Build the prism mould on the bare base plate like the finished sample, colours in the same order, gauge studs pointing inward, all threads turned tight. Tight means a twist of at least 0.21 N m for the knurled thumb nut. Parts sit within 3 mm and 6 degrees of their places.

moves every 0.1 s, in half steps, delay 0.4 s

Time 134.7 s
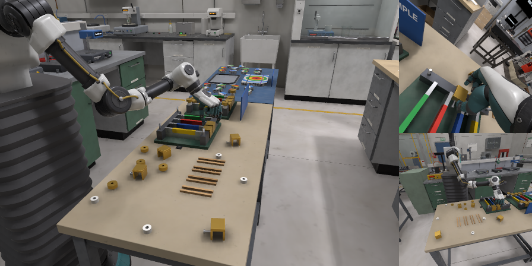C526 R511612522500600502597500474028t515517624i515577626m507543571r490541561l478539555e428576473

hold
hold
hold
R508502491500494500500t500498500i500502500
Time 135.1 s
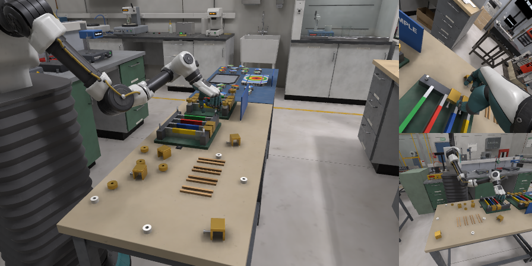C526 R511603521500600502597500474028t515517624i515576626m506543574r490540565l479539558e430574473

R522508480500488500500
R544518464498478499500
R561526451498470499500
R575536436498462499500
R580540432500458500500
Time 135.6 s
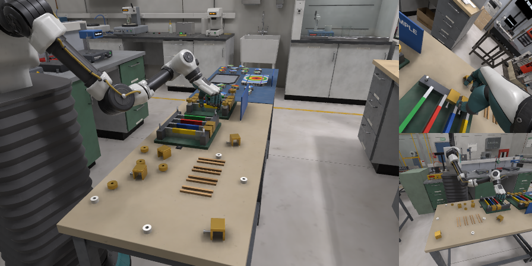C526 R512602521500600502597501475028t515517624i515577626m506543574r490540566l479539559e431574472

R566540442500464500500
R551534456499474497500
R528526477499484497500
R511514490
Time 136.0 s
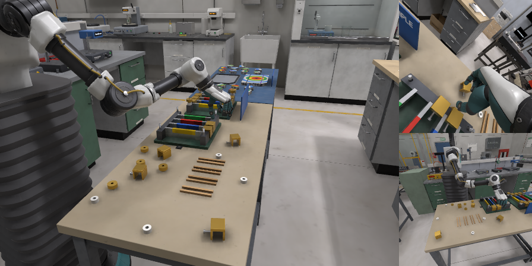C526 R524608512500600500600500495030t515515624i515578626m506543574r490540566l479539559e437569461

R501506498
hold
hold
hold
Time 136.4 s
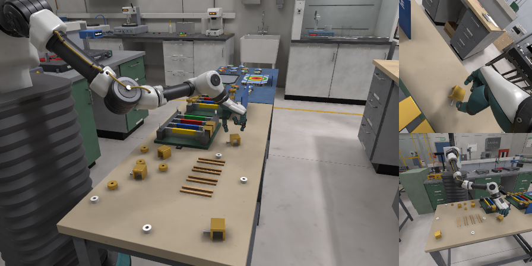C526 R535616502500600499599500515030t515515624i515578626m506543574r490540566l479539559e441565457

R497504501
R497512501
R496522500500498500500
R496526500
R497524498
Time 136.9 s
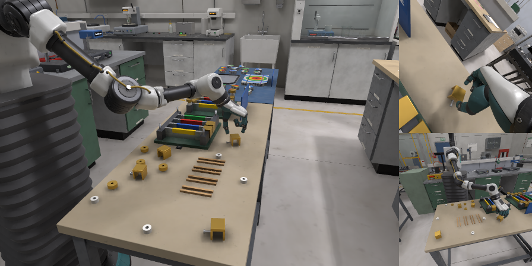C526 R536617502500600500599500515030t515515624i515578626m506543574r490540566l479539559e441565457

R497514501
hold
hold
hold
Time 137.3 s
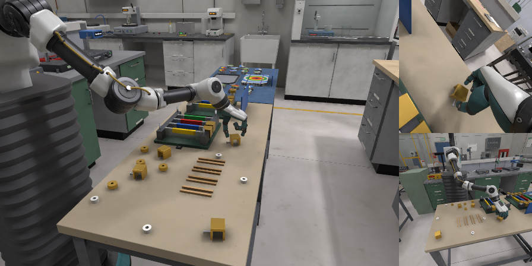C526 R535622502500600500599500516030t515515624i515578626m506543574r490540566l479539559e440566459

Rt500505500i500495500
hold
Rt500505500i500495500
Rt500504500i500494500
Rt500504500i500494500
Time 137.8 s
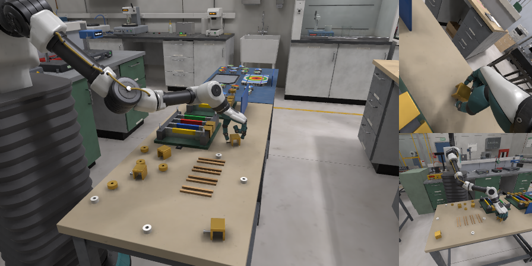C526 R535624502500600500599500516030t515515624i515578626m506543574r490540566l479539559e440566460

Rt500504500i500494500
Rt499500500i500498500
Rt500505499i500493498
Rt501511498i501488497m500500497r500500497l501501498
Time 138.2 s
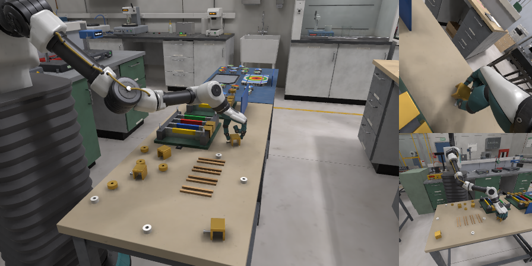C526 R535624502500600500599500516022t515521624i515572626m506543574r490540566l479539559e440566460

Rt502515497i502485496
Ri502486496m500500497r500500497l501500497
R498496499500502500500t501516496i502485496m500500497r500500497l500500498
Rm500500497r500500497l500500498
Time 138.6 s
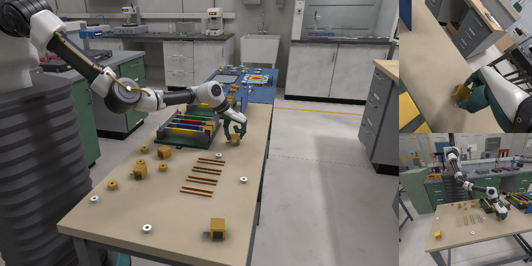C526 R535624502500600500599500516019t515522625i515569626m506543574r490540566l479539559e440566460

R496496500m500500497r500500497l500500498
R496492500
R494484501t501515497m500500497r500501497l500501498
R493468507
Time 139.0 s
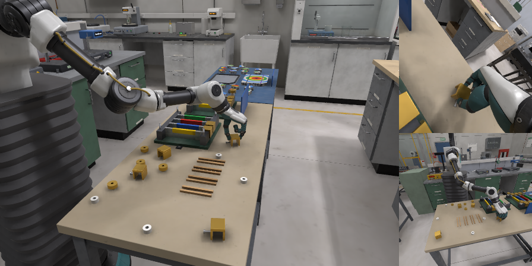C526 R536624502500600500599500516018t515523624i515568625m507543570r490540562l479539556e440566460

R487452518501506498500m500500497l500501498
R476436532500512500500m500501498r499501498l500501498
R463428548500520500500
R453426568500526500500
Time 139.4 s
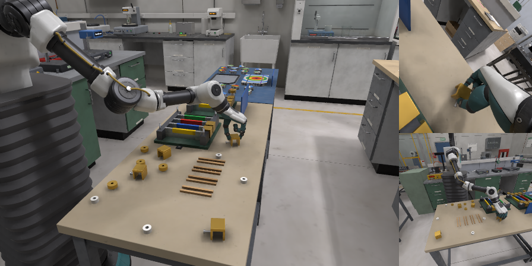C526 R535624502500600500599500515017t515523624i515568625m507543567r490540559l479540554e440566460

R444436578500530500500m500501499r500502499
R440448585500532500500
R441462584500532500500
R446482575499528502500
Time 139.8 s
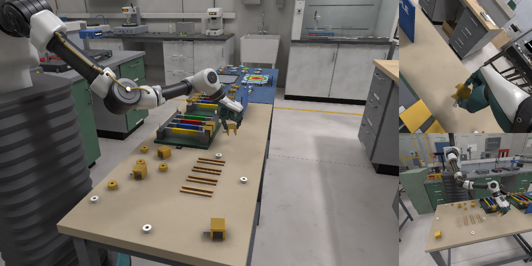C526 R531613508500600500600500508018t515523624i515568625m507544564r490542556l478541551e439567460

R457502558499522502500
R472518537500516500500
R484526518500508500500
R492526505
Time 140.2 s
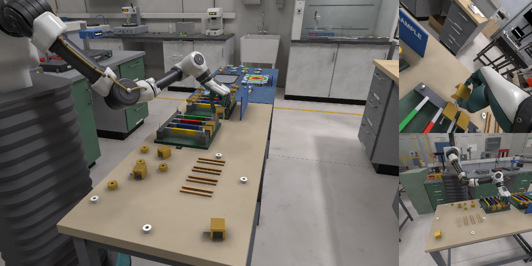C526 R520602524500600500599500485018t515523624i515568625m507545563r490543556l478541551e434570477

R496518500
R498508499
hold
hold
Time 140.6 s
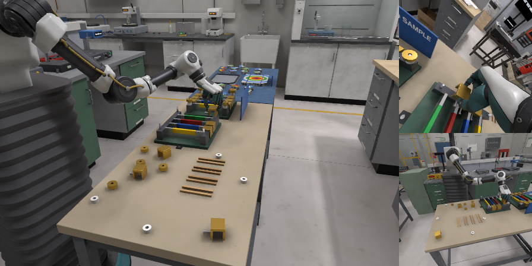C526 R514606533500600500596500474018t515523624i515568625m507545563r490543556l478541551e429570488

R496494500
hold
R497496498
R498498499
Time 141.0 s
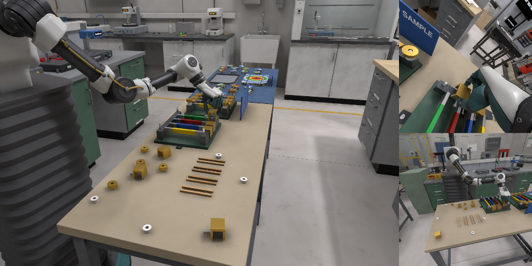C526 R514609533500600499597500474018t515523624i515568625m507545563r490543556l478541551e429571488

R498500499502502501500
R498504499
R498506499503500499500
R498506499
R498502499
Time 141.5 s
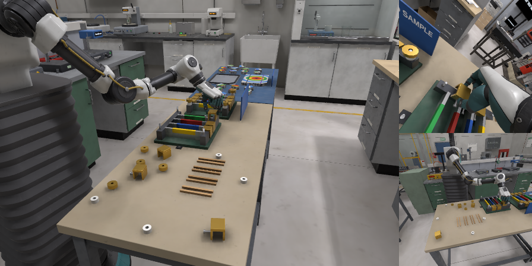C526 R514609533500600500597500474018t515523624i515568625m507545563r490543556l478541551e429571488

R498498499
hold
hold
R497502498
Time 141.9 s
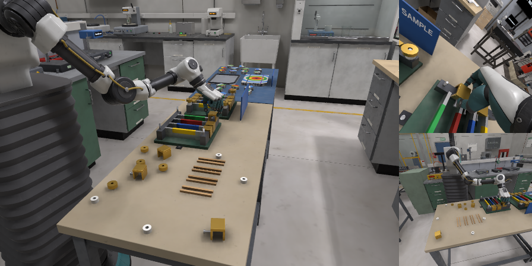C526 R515612533499600501596501474018t515523624i515568625m507545563r490543556l478541551e429571487

R497512498
R497522498
R497526501
R497518501
R497508501500500500500
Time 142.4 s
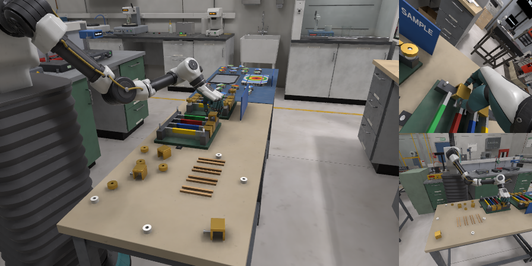C526 R515612533500600501596501474018t515523624i515568625m507545563r490543556l478541551e429571487

R498500499
hold
hold
Rt500512497i501489497
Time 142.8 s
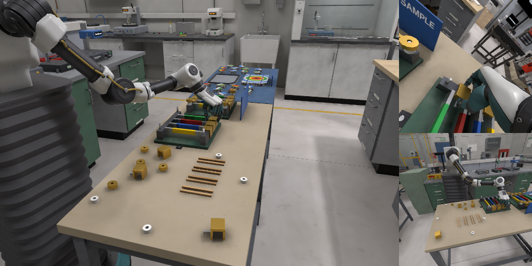C526 R515618533499600501596501474018t515523624i515568625m507545563r490543556l478541551e428572488

R498498499500502500500t500504499i500496499
Rt500499500i500501500
R497496498t500497500i500503500
R497492498t501495500i501505500
R497482498500498500500t501494500i501508500m500499505r500498504l500500503
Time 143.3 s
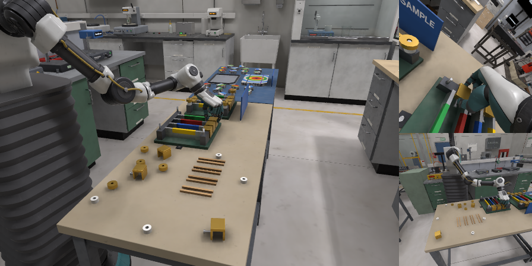C526 R515618533499600501596501473019t515523624i515568625m507545563r490543556l478541551e428571488

R497464501t500497500i500506500m500498507l500499503
R496448500i500503500m500498507r500498507l501498506
R497436501t500501500m500500506r500500504l500499503
R498436499t500501500i500499500m500500504r500500504l500500503
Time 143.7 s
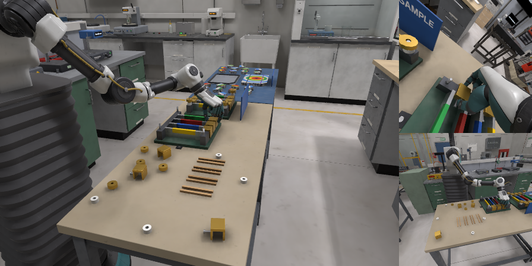C526 R515618533499600501596501473025t515519624i515572625m507545563r490543556l478542551e428571488

R498448499m500500503l500500502
R497462498r500500502
Rr500500502
R497490501l501500501
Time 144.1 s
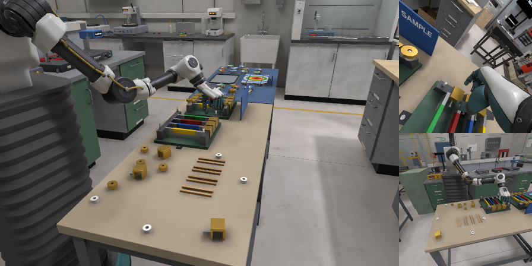C526 R515608533499600501596501473028t515517624i515577625m507543572r490541563l478540557e429571487

R497496501r500499501
hold
Rl500499501
B499499497
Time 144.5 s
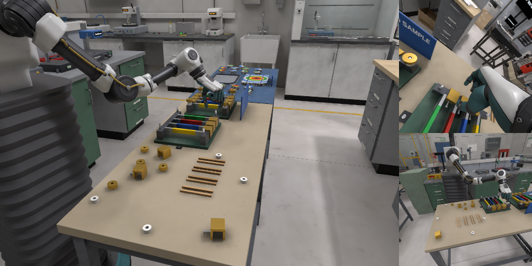C526 R515602533499600501596501473027t515517624i515576625m507543574r490541565l478540558e430570487

B496495487
B491490472
B486485457
B482480445
B478476436
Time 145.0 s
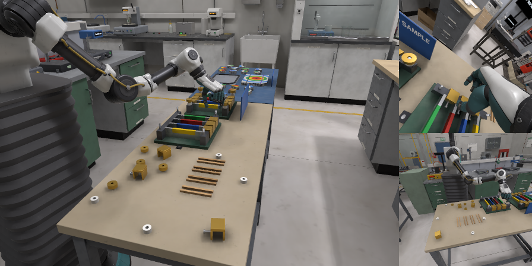C526 R515602532499600501596501473027t515517624i515576625m507543574r490540566l478539560e431570487

B476475429
B474474424
B474474424
B475474427
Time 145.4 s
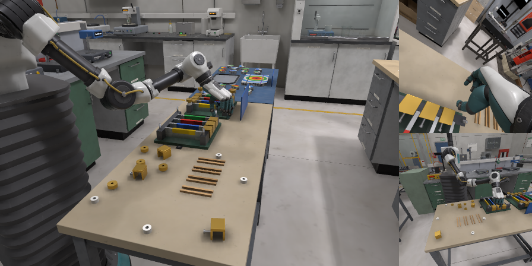C526 R523602500499600501592501460027t515517624i515576625m507543574r490540566l478539560e433570469

B477477433
B481480441
B485483452
B489488466
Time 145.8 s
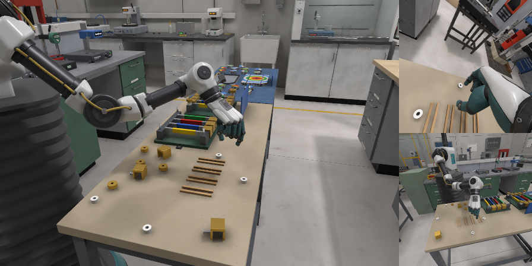C526 R525602445499600501581501442027t515517624i515576625m507543574r490540566l478539560e431570436

B494493482
hold
hold
hold
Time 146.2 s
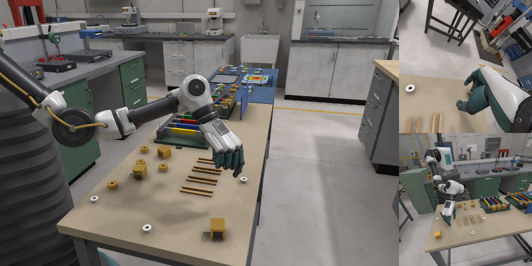C526 R519602405500600502571501429027t515517624i515576625m507543574r490540566l478539560e424570410

hold
hold
hold
hold
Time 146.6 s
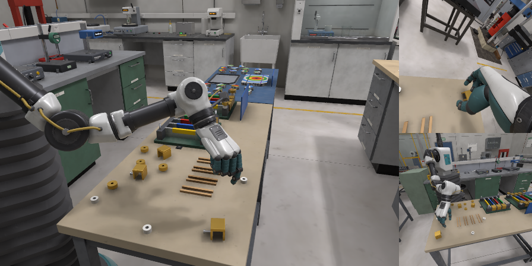C526 R518602401500600501569501428027t515517624i515576625m507543574r490540566l478539560e422570405

hold
hold
R496500495500494500500t500498500i500502500
R493504484500484500500
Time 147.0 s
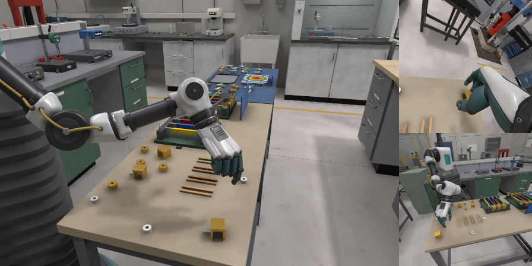C526 R518602401500600501569501428027t515517624i515576625m507543574r490540566l478539560e423570405

R488512469500470500500
R486520458498458499500
R483528447498446499500
R482530442498438499500
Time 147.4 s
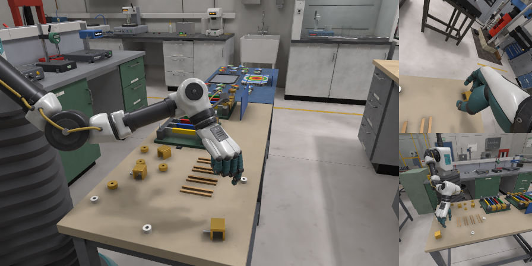C526 R518602400500600501571501430028t515516624i515577625m507543574r490540566l478539560e422570404

R481532443500438500500
R483530452501446498500
R487530461501458498500
R491524473501470498500
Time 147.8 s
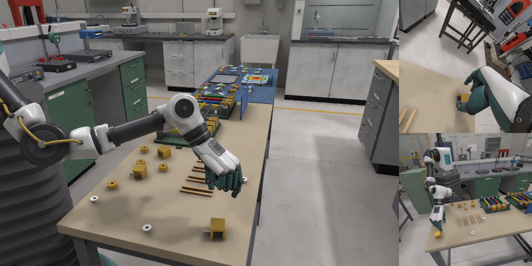C526 R516608391499600500590501456030t515516624i515578625m507543574r490540566l478539560e416572390

R494518487500484500500
R496510495
R497504501500498500500
hold
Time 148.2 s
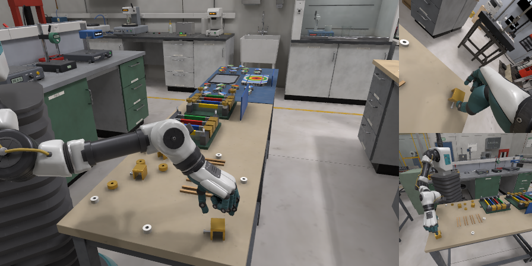C526 R513615381500600500599500490030t515516624i515578625m507543574r490540566l478539560e409569371

hold
hold
R499504502
R499512502
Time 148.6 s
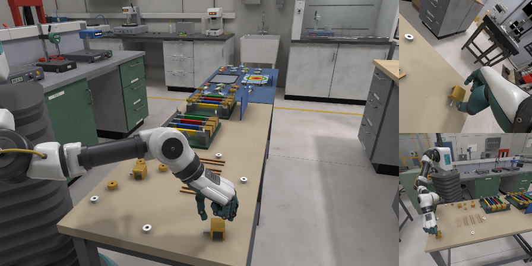C526 R513617380500600500600500495030t515516624i515578625m507543574r490540566l478539560e408568368

R499524502
R499528502
R499524502
R497514501500502500500
R497504501
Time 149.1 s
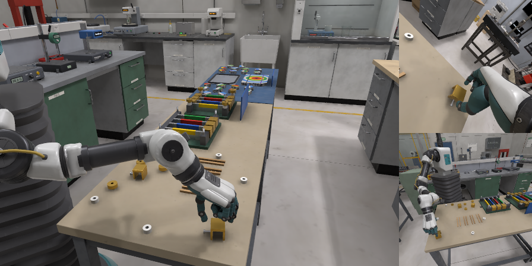C526 R513619380500600500600500495030t515516624i515578625m507543574r490540566l478539560e408568369

hold
hold
Rt500505500i500495500
hold
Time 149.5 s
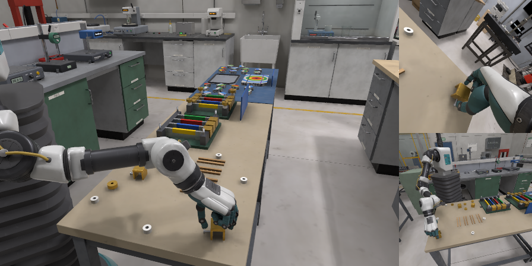C526 R513624380500600500600500495030t515516624i515578625m507543574r490540566l478539560e408570372

Rt500505500i500495500
Rt500504500i500495500
Rt500504500i500495500
Rt500504500i500498500
Rt500501500i500501500
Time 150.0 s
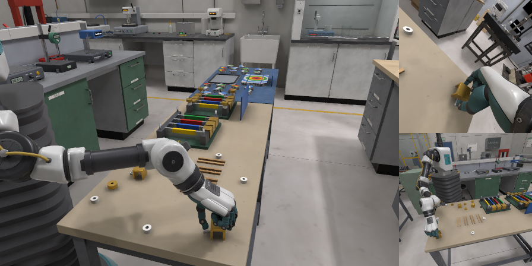C526 R513624380500600500600500494025t515519624i515574625m507543574r490540566l478539560e408570372

Rt500505499i500494499l500500499
Rt500510498i501488497m500500497r500500497l501500497
Rt501514497i502484496
Rm500500497r500500497l501501497
Rt501514497m500500497r500500497l501501497
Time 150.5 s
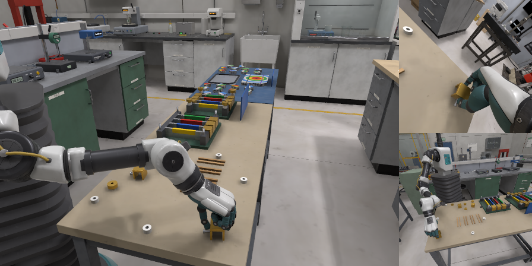C526 R513624380500600500600500494018t515523624i515570626m507543574r490540566l478539559e408570372

Rm500500497r500500497
Rm500500497r500500497l500500498
R499494502
R499488502m500500497r500501497l500500498
R499476502
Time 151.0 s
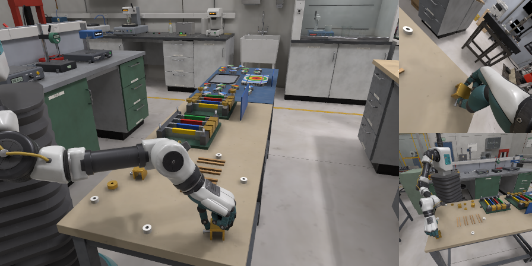C526 R513624380500600500600500494017t515524624i515569625m507543569r490540562l479540555e408570372

R497456501m500500497l500501498
R497438501m500501498r499501498
R497420501
R499410502
R498416503m500501499r500502499l500501499
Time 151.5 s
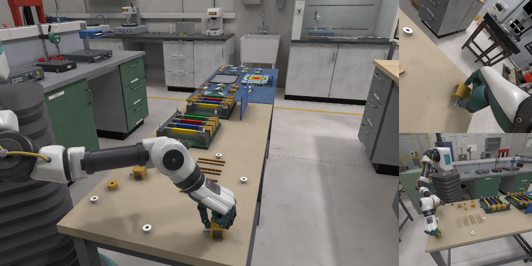C526 R513623380500600500600500494017t515524624i515569625m507543566r490541558l479540553e408570371

R496428502
R497448501
R499466502
R499482502
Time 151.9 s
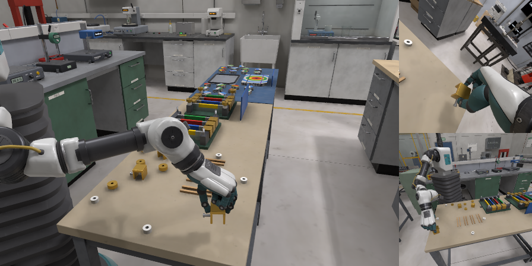C526 R513609380500600500600500494018t515524624i515569625m507544564r490541556l478541551e409565365

hold
hold
hold
B500500502
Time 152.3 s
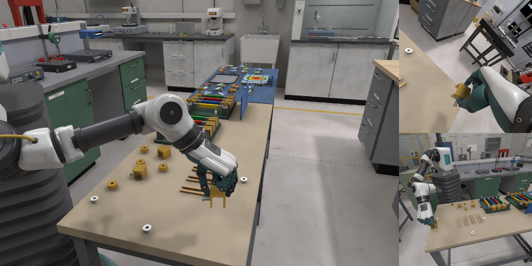C526 R513598380500600500600500494018t515524624i515569625m507545563r490543556l478542551e410560360

B501500510
B502501521
B503502533
B504502543
B505503553
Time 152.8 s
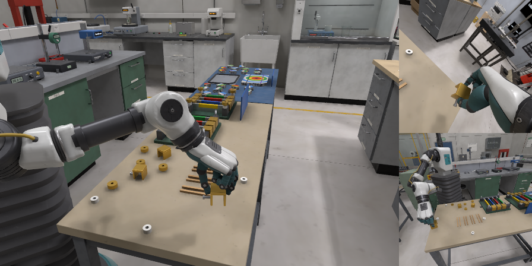C526 R513598381500600500600500495018t515524624i515569625m507545563r490543556l478542551e411560360

B506503561
B506504568
B506504575
B507504579
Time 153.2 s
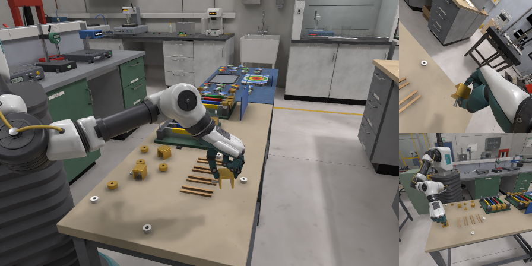C526 R520598400500600500600500505018t515524624i515569625m507545563r490543556l478542551e419560367

B507504582
B508504583
B507505582
B507504579
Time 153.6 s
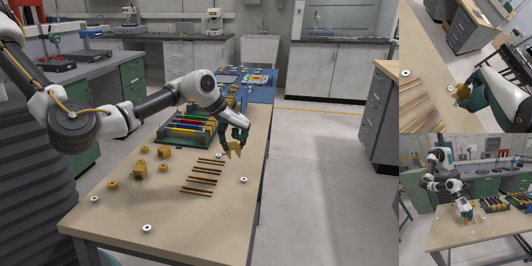C526 R527598439500600500597500525018t515524624i515569625m507545563r490543556l478542551e434560386

B507504576
B506503570
B506504564
B505503556
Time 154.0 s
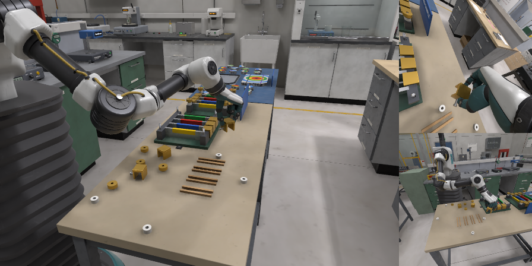C526 R525598486500600500588500547018t515524624i515569625m507545563r490543556l478542551e447560412

Rt502515497 B504502546
B503502535
B502501525
B501501514
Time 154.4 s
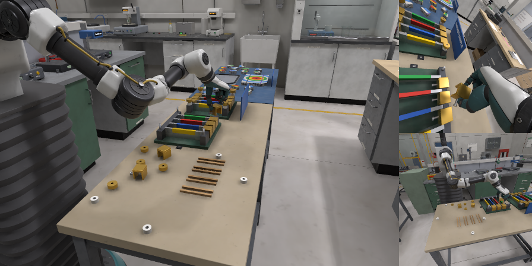C526 R515598523500600500577500564018t515524624i515569625m507545563r490543556l478542551e454560437

hold
hold
hold
hold
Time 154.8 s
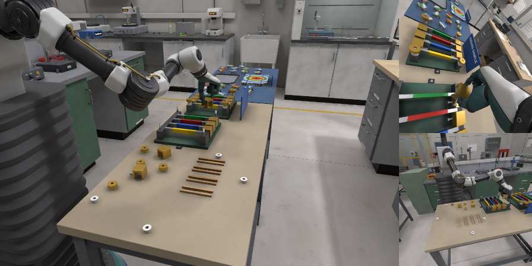C526 R508598541500600500571500571018t516524625i515569625m507545563r490543556l478542551e455560450

hold
R491496499500492500500
R485498498500482500500
R474500493500466500500
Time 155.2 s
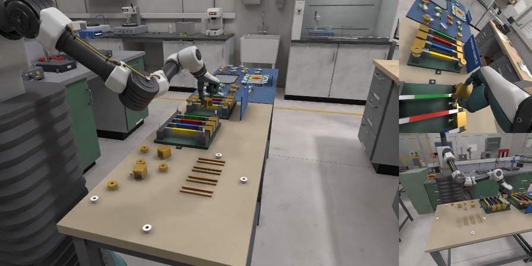C526 R508598541500600500571500571018t516524625i515569625m507545563r490543556l478542551e455560451

R465502492500452500500
R456502491500440500500
R452502494499436502500
R450502493499436502500
R452502494501438503500
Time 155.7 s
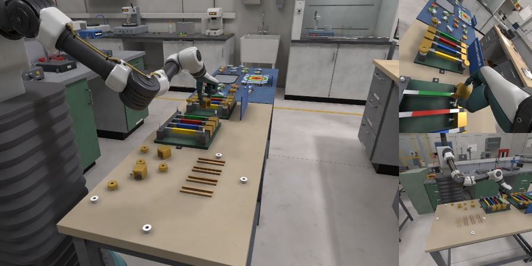C526 R505598541500600500561500579018t516524625i515569625m507545563r490543556l478542551e457558448

R455502493502438501500
R458504493500440500500
R458504493499442502500
R455502493499440502500
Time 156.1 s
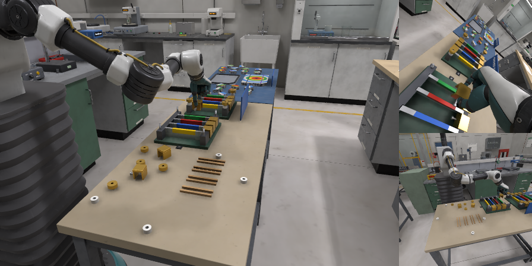C526 R496600539500600499523501597018t516524625i515569625m507545563r490543556l478542551e461550441

R452502494500436500500
R450504493500432500500
R447506491497428501500
R444506491497424501500
